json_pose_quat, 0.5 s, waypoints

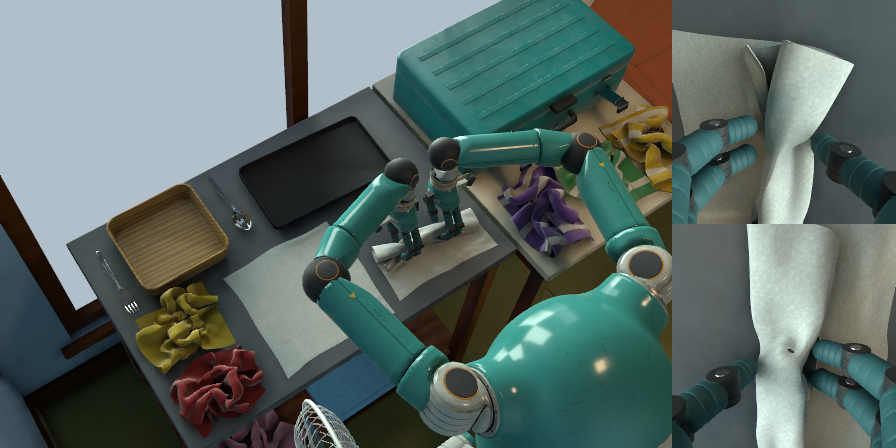R 502 -76 806, -18 1 -98, -98 2 18, 38, tips 0 -28 145, 12 28 146, -12 27 146. L 506 35 808, -17 0 -99, 99 -1 -17, 38, tips 0 28 146, 12 -27 147, -12 -27 147. Base. Camera -211 707 2466, 43 -29 -85, -53 -85 2
{"right": {"position": [0.502, -0.076, 0.806], "rotation": [0.060, 0.698, -0.710, -0.065], "gripper": 0.038, "thumb": [0.000, -0.028, 0.145], "index": [0.012, 0.028, 0.146], "middle": [-0.012, 0.027, 0.146]}, "left": {"position": [0.506, 0.035, 0.808], "rotation": [0.061, -0.709, -0.700, 0.059], "gripper": 0.038, "thumb": [0.000, 0.028, 0.146], "index": [0.012, -0.027, 0.147], "middle": [-0.012, -0.027, 0.147]}, "base": [0.000, 0.000, 0.000]}

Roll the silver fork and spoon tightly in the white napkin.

{"right": {"position": [0.502, -0.076, 0.807], "gripper": 0.024, "thumb": [0.000, -0.020, 0.145], "index": [0.012, 0.021, 0.146], "middle": [-0.012, 0.019, 0.146]}, "left": {"gripper": 0.021, "thumb": [0.000, 0.019, 0.146], "index": [0.012, -0.018, 0.147], "middle": [-0.012, -0.018, 0.147]}}
